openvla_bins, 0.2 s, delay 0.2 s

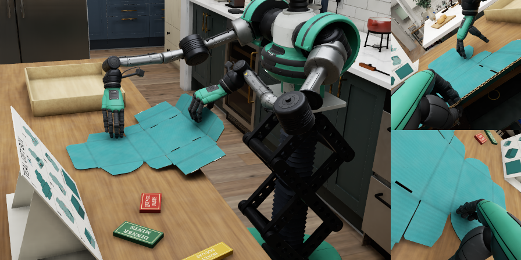R -274 -13 1769, -6 87 50, 20 50 -84, 96, tips 15 -12 123, 21 105 124, 5 105 125, -13 107 122, -28 104 102. L 10 -46 1700, -25 85 47, 94 10 32, 0, tips 14 -41 122, 18 -55 125, 4 -56 124, -12 -53 120, -27 -54 110. Base. Camera 1552, 2 -92 -39

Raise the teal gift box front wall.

128 128 128 128 128 128 255 128 128 128 128 128 128 128 128 128 128 128 128 128 128 128 115 113 116 131 132 118 0 128 128 128 128 128 128 128 128 128 128 128 128 128 128 128 128 128 128
